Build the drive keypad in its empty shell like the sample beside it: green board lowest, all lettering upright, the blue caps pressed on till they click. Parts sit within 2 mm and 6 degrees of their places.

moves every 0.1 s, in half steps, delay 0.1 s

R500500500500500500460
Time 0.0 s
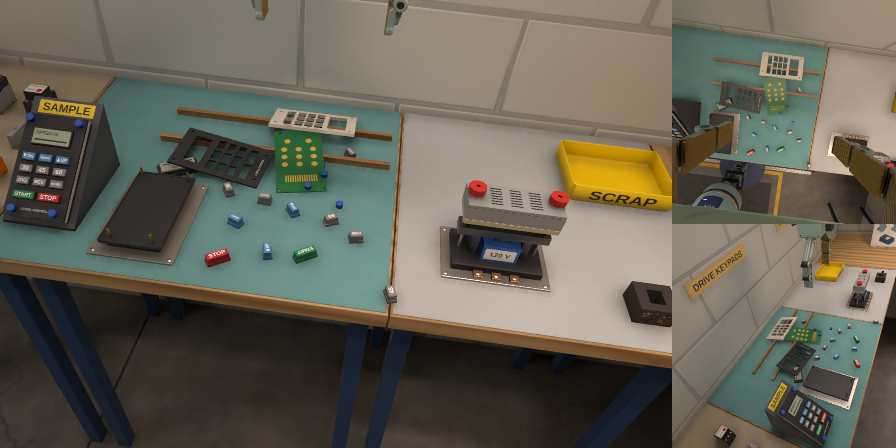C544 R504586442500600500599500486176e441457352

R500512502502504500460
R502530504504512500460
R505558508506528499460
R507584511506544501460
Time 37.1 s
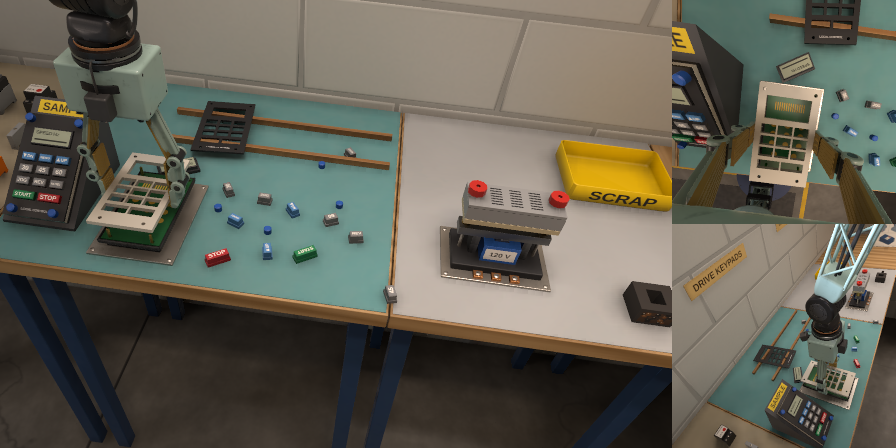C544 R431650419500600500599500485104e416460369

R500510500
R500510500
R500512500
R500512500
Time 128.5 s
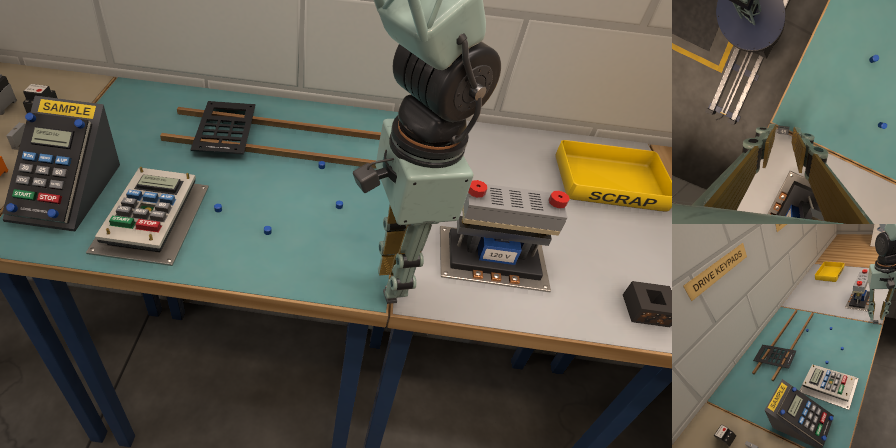C544 R534654380498600501482499598033e480472341

hold
R500512500500498498500
R500522500
R500522500498498500500
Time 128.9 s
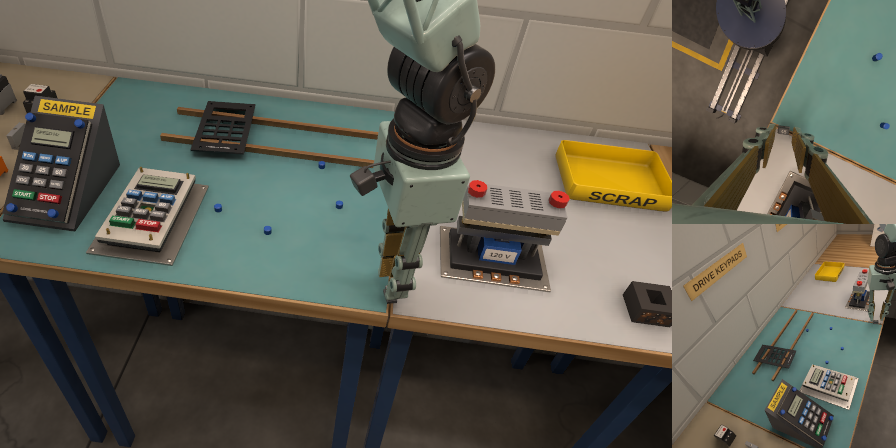C544 R534654380500600501482499598033e480472342

R500516500500498500483
R500508502
R500504500
R500500500
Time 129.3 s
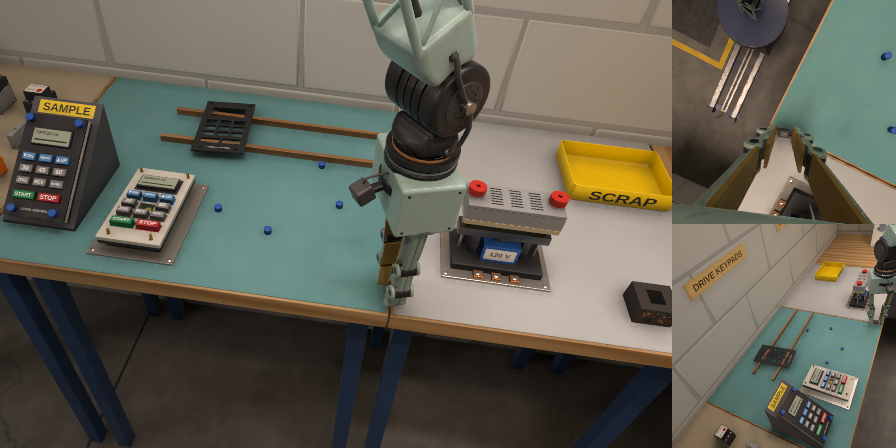C544 R534658380500600500481500598026e482474343

hold
hold
R500498500500502500494
R500480500
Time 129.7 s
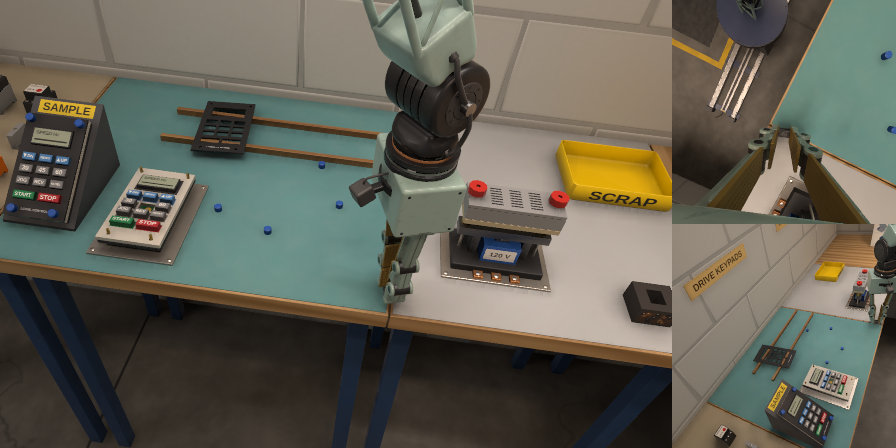C544 R534658380500600500481500598021e482474343

R496458502500502500500
R479436508500512500500
R457428516498526500500
R426444525498538500500
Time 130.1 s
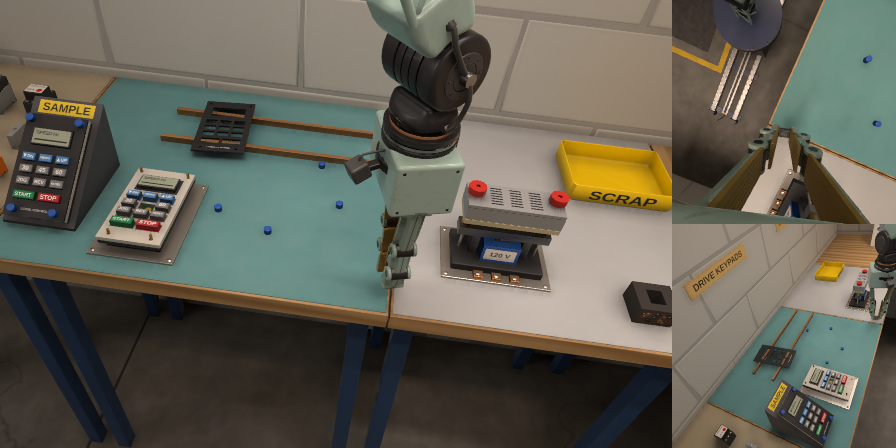C544 R531648381500600501488499599021e476469341

R405468533498546502500
R393490540500552502500
R391496540500558504500
R391502538500562504500
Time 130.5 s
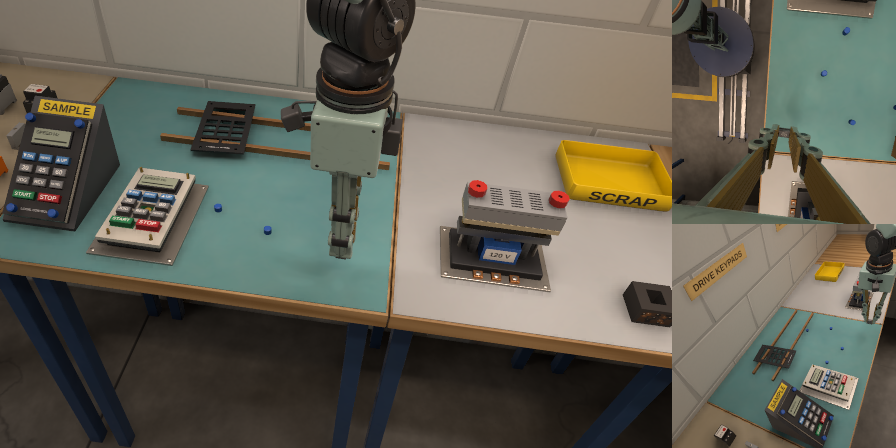C544 R510642388502600500524500597021e461460342

R395502538501562506500
R401502535502560504500
R403502535502560504500
R401500535502562504500
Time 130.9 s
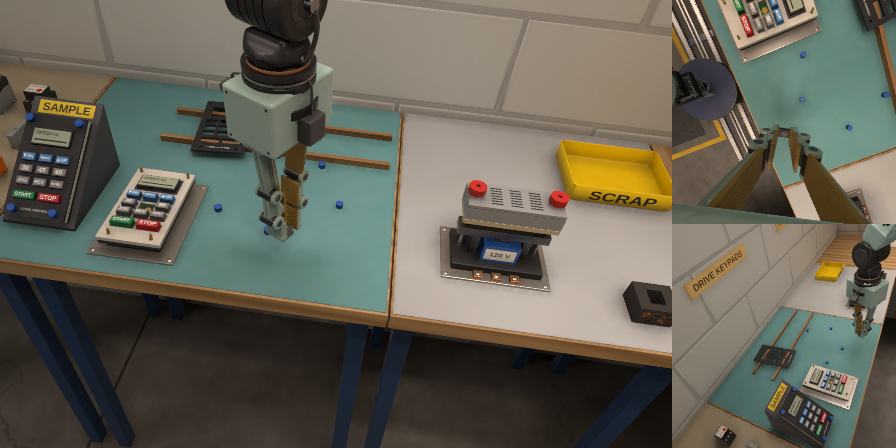C544 R489642396502600499565499576021e448457348

R401500535503562506500
R399502535503562506500
R395502538502562504500
R393502540500560504500
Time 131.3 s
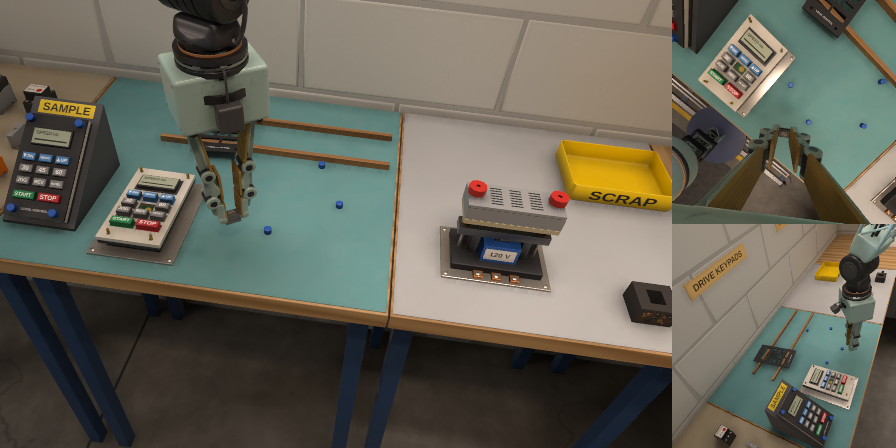C544 R467642404502600500592498539021e436455353

R391502538500554504500
R391504538503550506500
R395506538503544506500
R409510534503534506500
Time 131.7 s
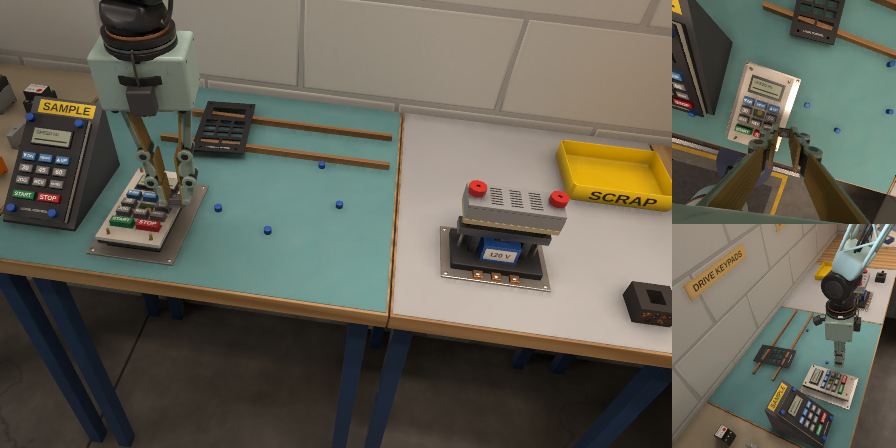C544 R444642412503600500600497500021e423454358

R436518524501520506500
R463520513
R484514505503502506500
hold
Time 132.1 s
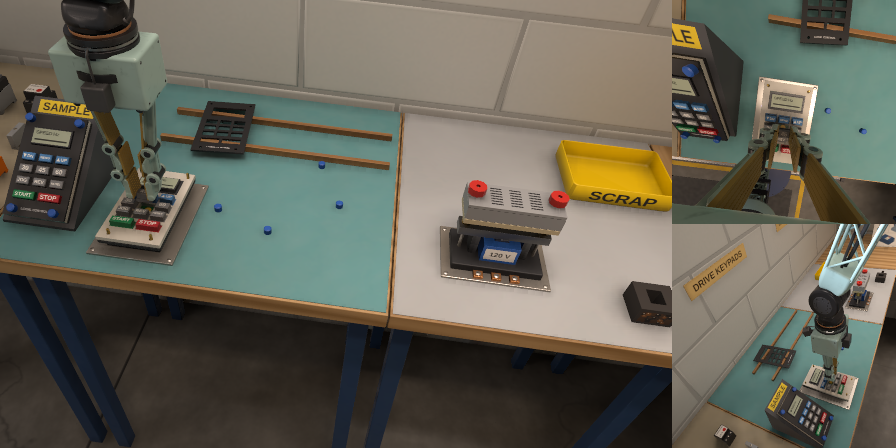C544 R432645417501600499599499487021e415456364

hold
hold
R500510500
R500520500
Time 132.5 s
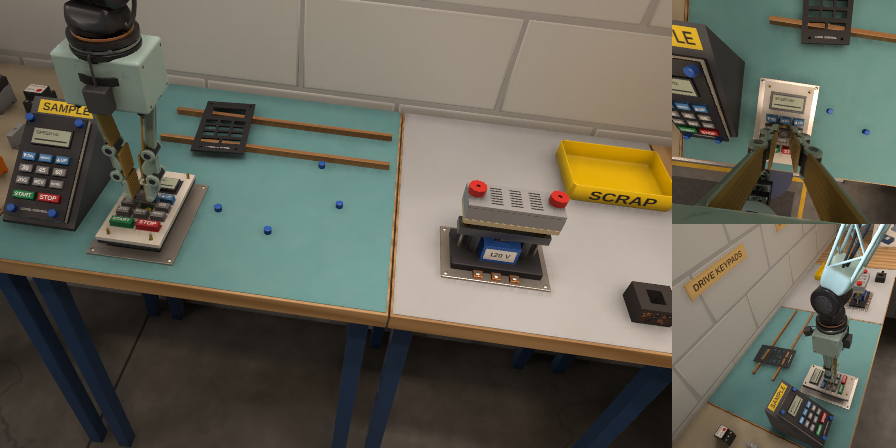C544 R432646417500600501599500487021e416456364

R500524502
R500518500
hold
R500504500
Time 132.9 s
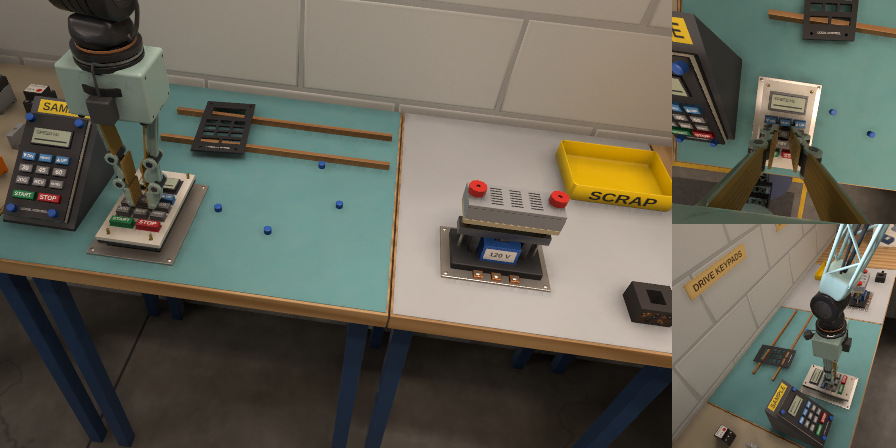C544 R432650417500600500599500487021e417459367

hold
hold
R500500500500500500510
R500500500500500500506
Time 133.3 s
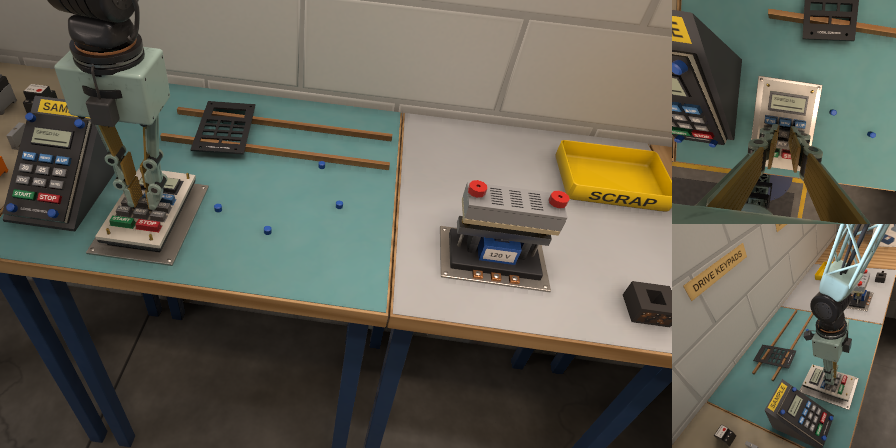C544 R432650417500600500599500487021e417459368

hold
hold
R500492502
R501474506
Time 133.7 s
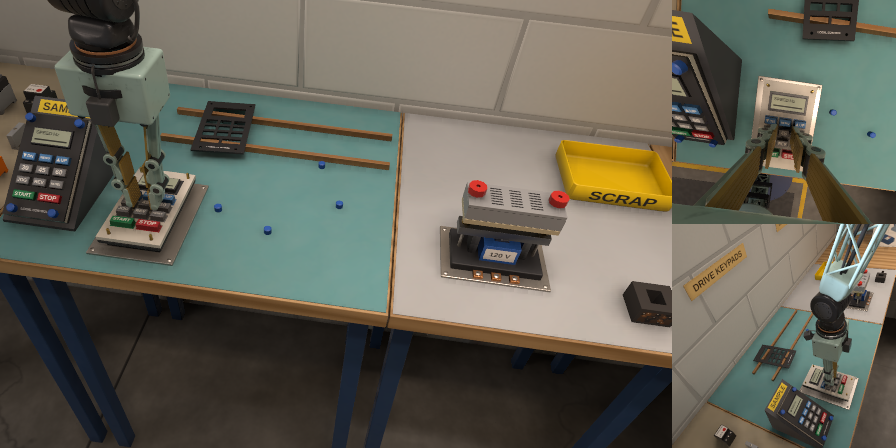C544 R432650417500600500599500487027e417459368

R508466527500500500540
R522474562500498500540
R530486594498498500540
R536494609498496500540
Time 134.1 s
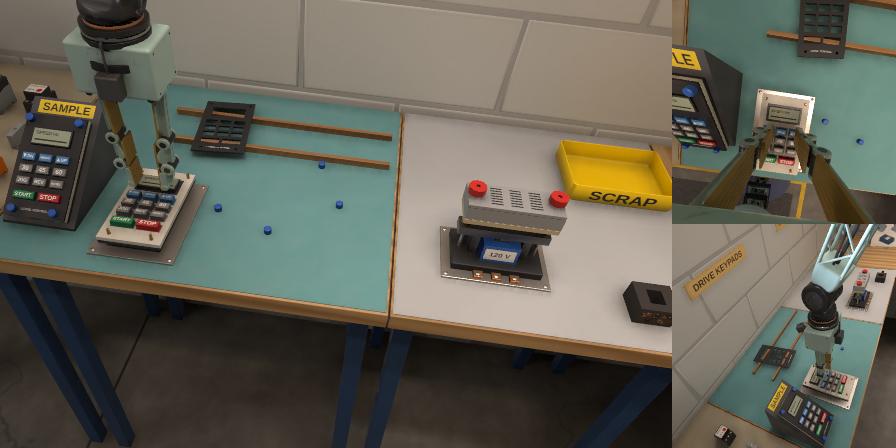C544 R434644423500600501599500487042e417458366

R536500613500496500540
R539502617504496498540
R538502615504494498536
R538500615504494500500
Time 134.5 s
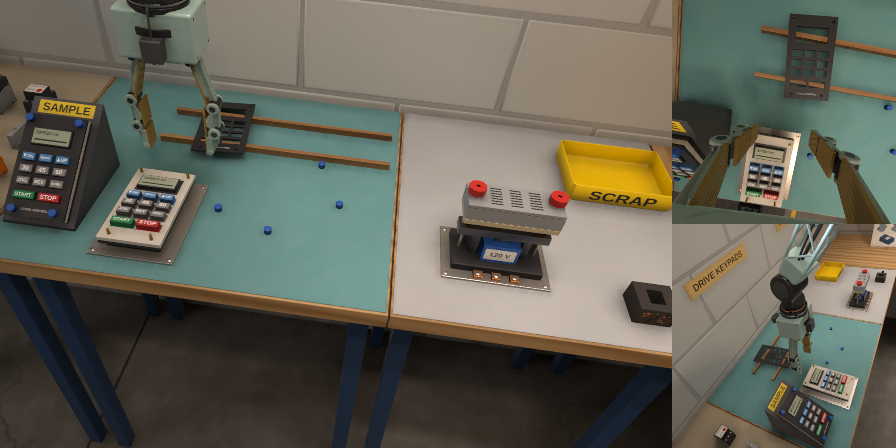C544 R442643447499600498599500490099e421467378

R539504617504494500500
R537508617506494497500
R534522607506496497500
R530544590506496497500
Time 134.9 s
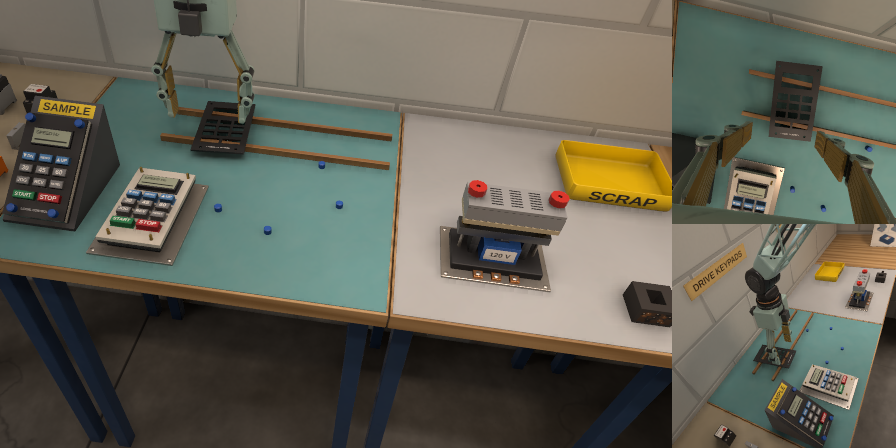C544 R450644471499600498600501495121e425479391

R522554564
R509552533
R503534512
R500516504
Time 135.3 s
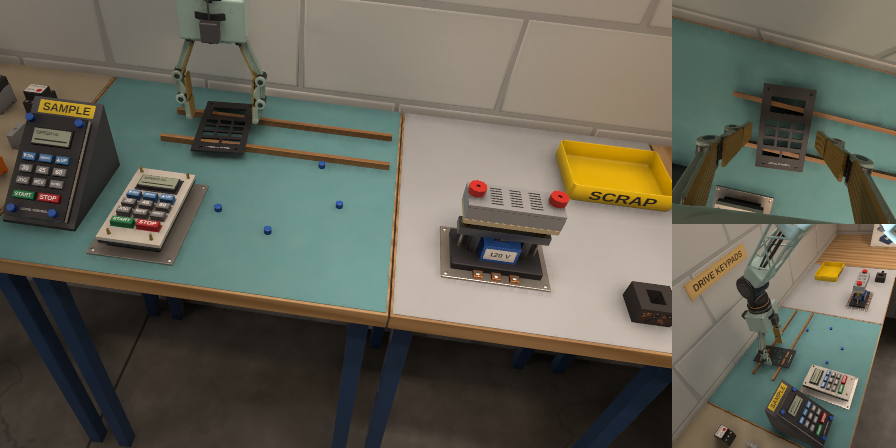C544 R455654486500600498600500496121e429492402

hold
hold
R500508498
R500518498
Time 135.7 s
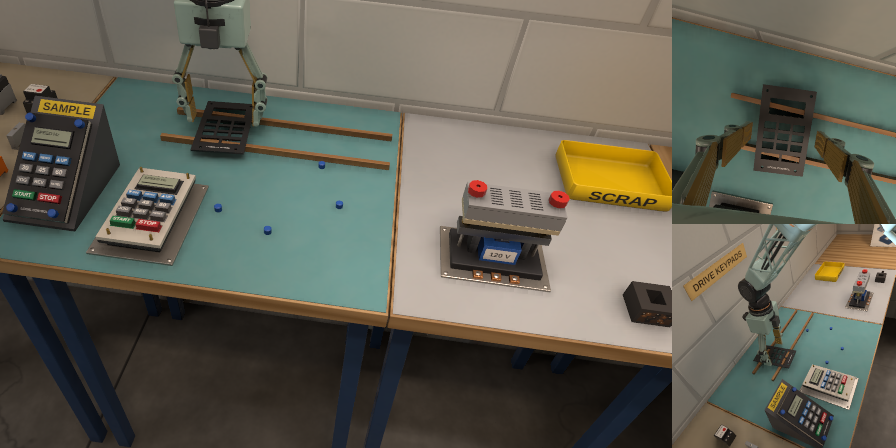C544 R455656486500600500600500496121e429492402

R500520500
R500516500
R500508500
hold
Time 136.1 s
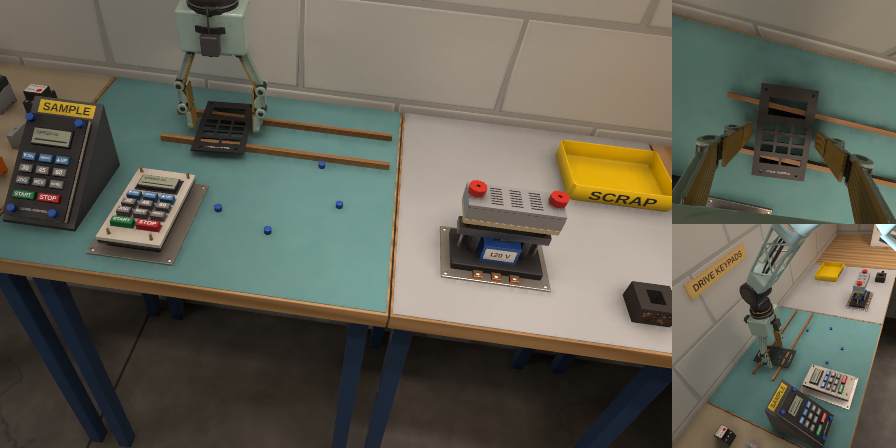C544 R455659486500600500600500496121e429494403

hold
R500500500500500500478
hold
hold
hold
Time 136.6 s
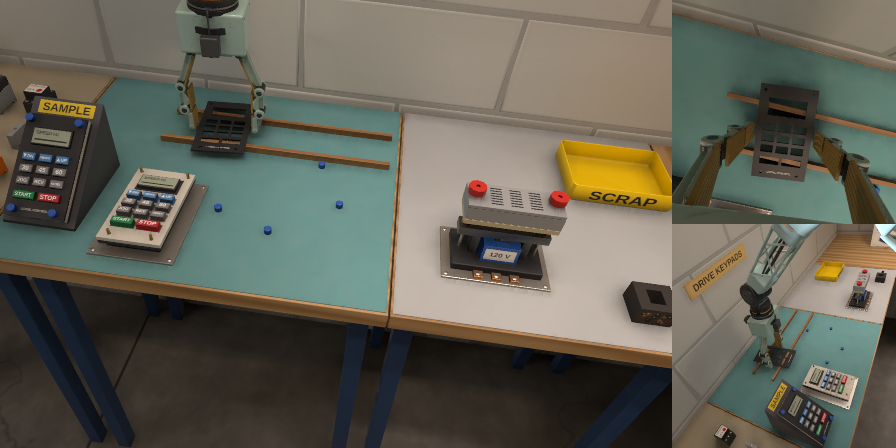C544 R455659486500600500600500496108e429494403

hold
hold
R500488500
R500470498
R494450482
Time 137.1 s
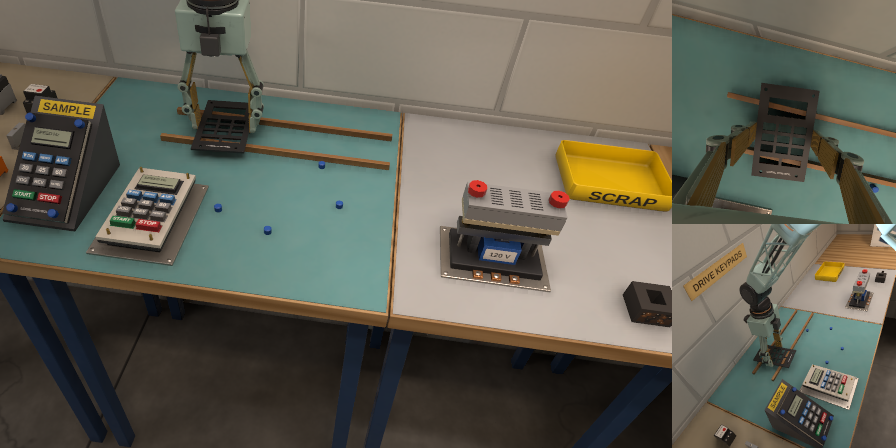C544 R455658486500600500600500496104e429494403

R486442459500502500500
R476448432
R468468407498504502500
R464488395496506502500
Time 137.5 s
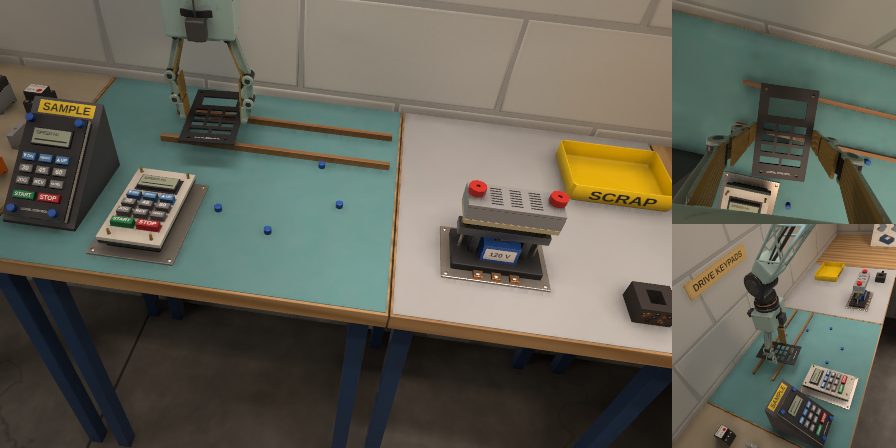C544 R451647475501600502600499495104e426482394

R464496391496506502500
R464498391494506501500
R464500391494506501500
R462500393494506503500
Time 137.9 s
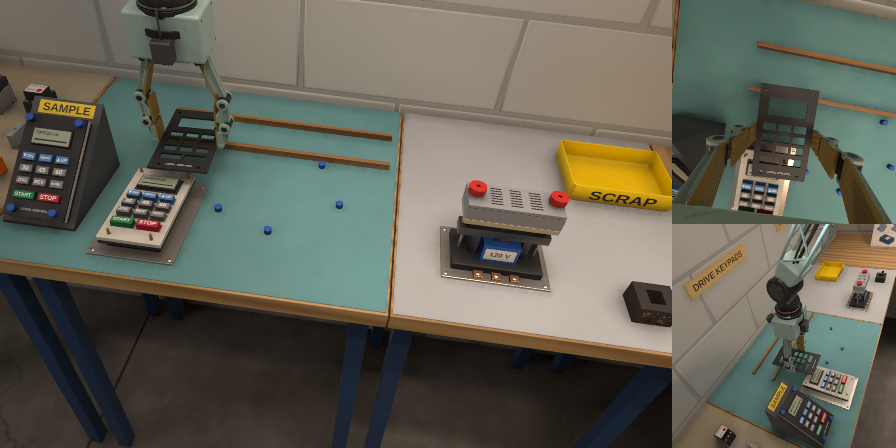C544 R444646452501600502600499490104e422470381

R464500391494506503500
R464502395
R467508401
R475514420
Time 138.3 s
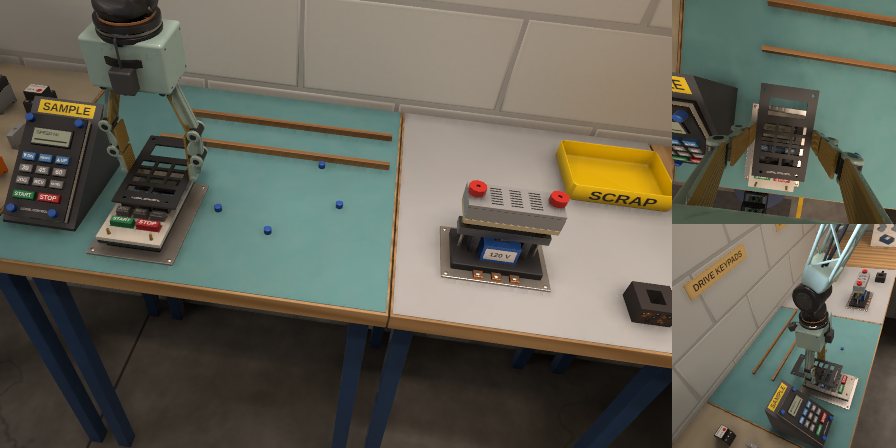C544 R436646429501600502599499487104e418461371

R483518447496502502500
R492516475
R497510490
hold
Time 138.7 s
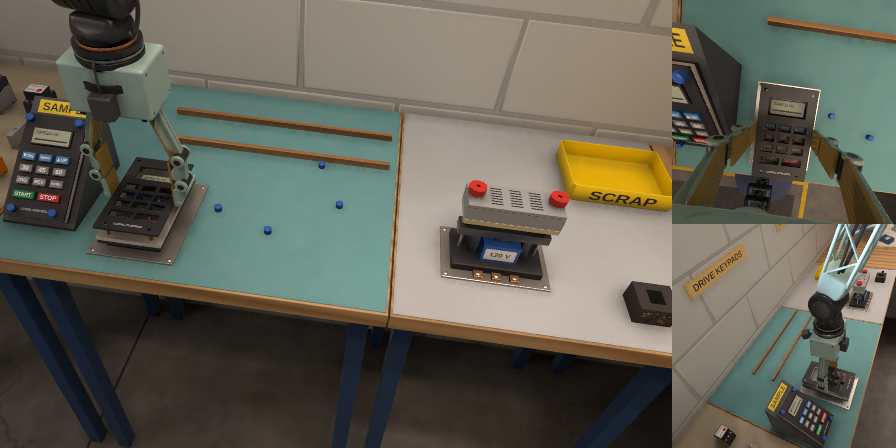C544 R432650419500600501599500486104e417459368

hold
hold
R500508502
R500516502
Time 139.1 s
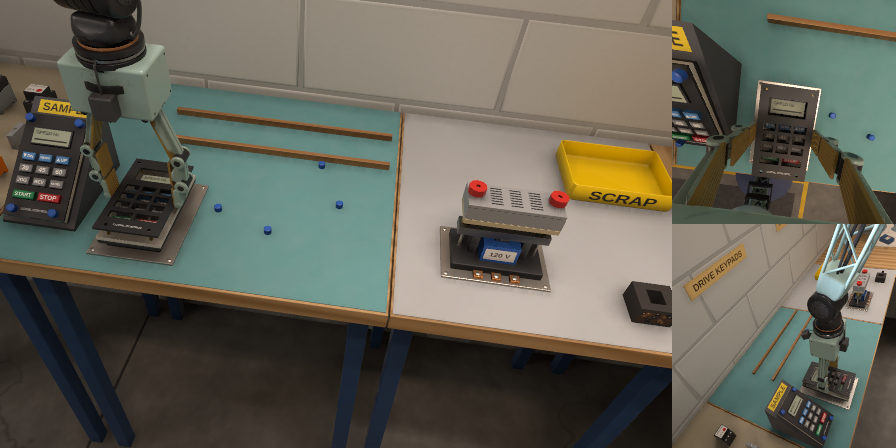C544 R432650419500600500599500486104e417459368

R500520502
R500518500
hold
R500504498
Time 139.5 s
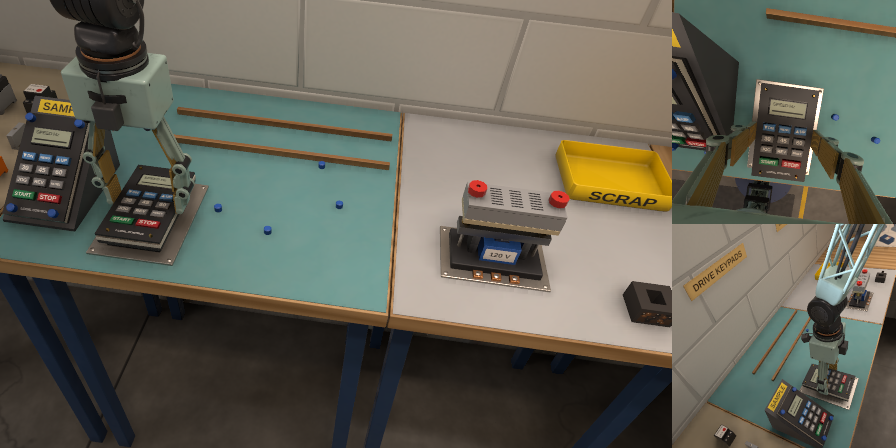C544 R432654419500600500599500486104e418462372

hold
hold
R500500500498500500511
hold
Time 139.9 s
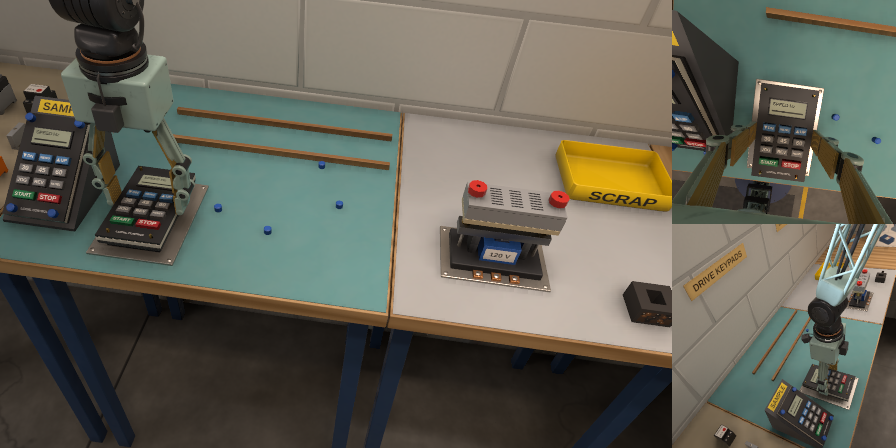C544 R432654419500600500599500486104e418462372

hold
hold
hold
hold
hold
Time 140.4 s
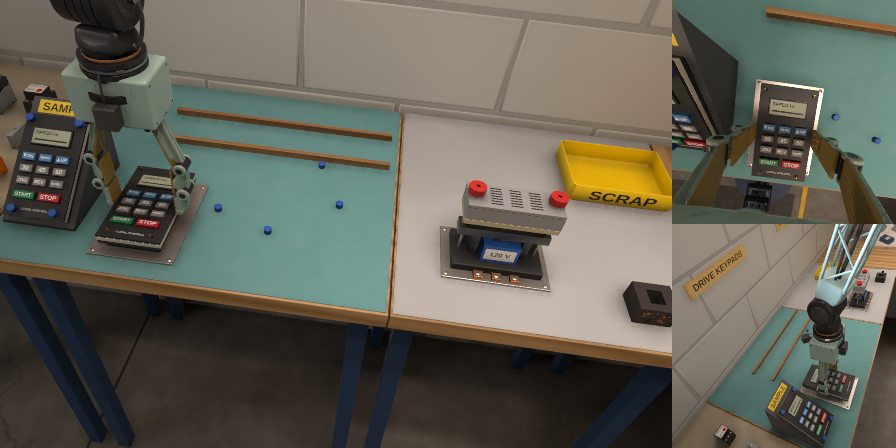C544 R432654419500600500599500486107e418462372

hold
R500496500
R500482500
R504466502500500500460
